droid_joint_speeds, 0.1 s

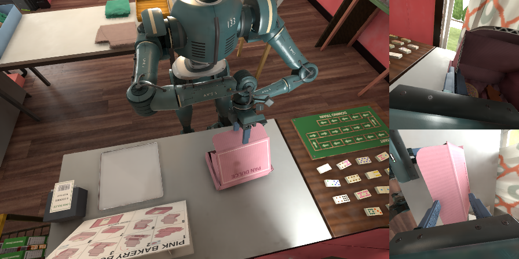R joints 91 16 -86 102 72 -92 -6, 464 7 235, 35 2 -94, 94 2 35, 65. L joints 50 38 -101 117 -36 -88 104, 474 125 114, 99 4 -17, 4 -100 0, 2. Torso joints 366. Base. Camera 729 -234 831, -48 12 -87, 26 97 -1

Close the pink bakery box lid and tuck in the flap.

[-0.06, 0.00, -0.31, -0.07, -0.13, 0.31, 0.04, 0.41, -0.02, -0.01, -0.01, -0.04, -0.02, 0.01, 0.03, 1.00, 0.013, 0.000, 0.000, 0.00]
